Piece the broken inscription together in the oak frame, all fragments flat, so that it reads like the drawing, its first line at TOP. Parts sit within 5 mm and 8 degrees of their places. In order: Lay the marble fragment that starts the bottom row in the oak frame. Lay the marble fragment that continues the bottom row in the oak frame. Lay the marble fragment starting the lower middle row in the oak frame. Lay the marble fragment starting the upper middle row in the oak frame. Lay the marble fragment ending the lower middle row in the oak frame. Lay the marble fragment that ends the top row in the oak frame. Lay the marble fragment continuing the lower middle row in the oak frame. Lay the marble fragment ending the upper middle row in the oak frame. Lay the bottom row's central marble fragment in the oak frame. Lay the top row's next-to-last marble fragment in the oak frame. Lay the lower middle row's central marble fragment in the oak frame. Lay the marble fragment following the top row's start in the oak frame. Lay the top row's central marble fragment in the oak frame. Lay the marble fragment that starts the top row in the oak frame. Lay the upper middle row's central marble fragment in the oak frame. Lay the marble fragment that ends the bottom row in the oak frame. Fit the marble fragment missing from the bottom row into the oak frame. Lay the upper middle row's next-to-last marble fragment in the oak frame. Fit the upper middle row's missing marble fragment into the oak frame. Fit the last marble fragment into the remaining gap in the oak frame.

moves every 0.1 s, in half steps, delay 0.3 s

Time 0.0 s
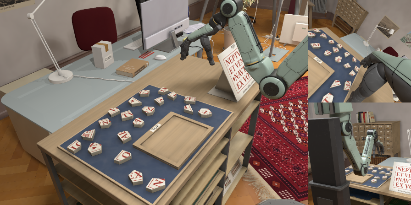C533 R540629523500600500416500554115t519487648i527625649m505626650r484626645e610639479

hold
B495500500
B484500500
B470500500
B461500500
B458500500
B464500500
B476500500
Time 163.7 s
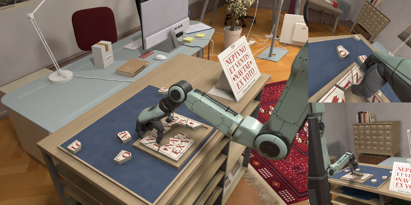C533 R486687462499600500406500535031t520522648i520589650m508554576r487551567e584646407

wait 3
R500500500t501509499i501491499
Rt499500500i500499500
R500500500t500499500i500501500
hold
Rt500499500i500501500
Ri500501500
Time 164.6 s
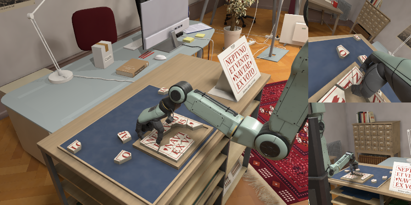C533 R486687462499600500406500535032t520521649i520590650m508554576r487551567e584646406

R500494500t500497500i500503500
R502486500t500499500i500501500
R505474505t500496500i500504500m500499503r500499502
R510464517t500494500i500506500m500499507r500498506
R526468543i500506500r500499508
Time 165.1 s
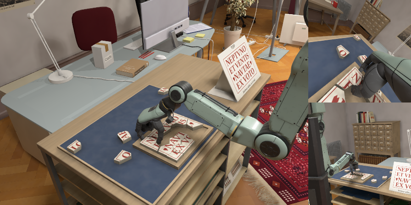C533 R486687462499600500406500535035t520519649i520592650m508554576r487551567e584646407

R547482571m500500507r500499507
R563492596500502500500m500500506r500499506
R572498612m500499506r500499505
R574500619500502498500
R576500617500502498500
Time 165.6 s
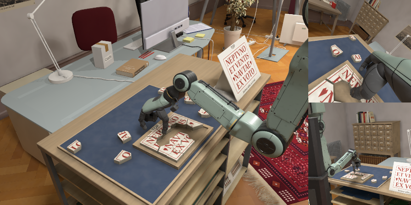C533 R492679471499600500406499535044t520513649i520599650m508553583r487550575e583645410

R576500617500502498500
R576500619
R574500619502504499500
R574500617
R570500610
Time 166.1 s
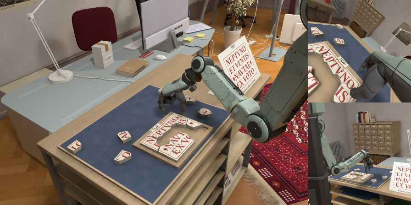C533 R512679504499600499407500536044t520512649i520599650m508552589r487549580e582643424

R563500596
R545506569502502499500
R527512542
R510512517
R501508502
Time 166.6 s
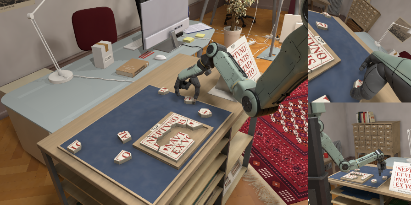C533 R532679535499600499407500538045t520512649i520599650m508552589r487549580e583634446

hold
hold
hold
hold
hold
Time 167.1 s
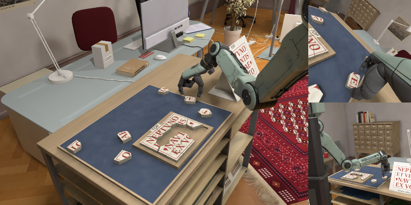C533 R535682540500600500408500538044t520512649i520599650m508552589r487549580e584632450

R500508500
R500518500500502500500
R500526500
R500530498t500502500i500498500
R500524500t500504500i500497500
R500518500t500509500i501492500m500500498r500500498
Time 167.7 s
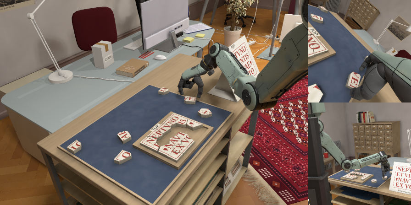C533 R535684540500600500408500539044t520512649i520599650m508552589r487549580e584632449

R500512500t500503500i500498500m500500501r500499500
Rt499504500i499496500r500500501
R500502498t499504500i499495500
Ri500495500
Rt500501500i500498500
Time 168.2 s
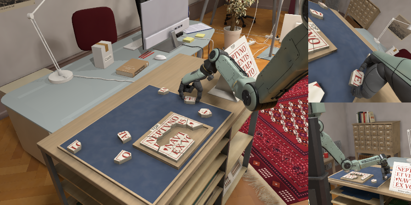C533 R535690540500600500408500539036t520518649i520594650m508552588r487548579e584632449

Rt501507499i501492499m500500498r500500498
Rt502514498i502486498m500499496r500500496
Rt502518497i503482497
Rt501517497i502483497m500500496r500500496
R498500500t501519497i502481497m500500496r500500497
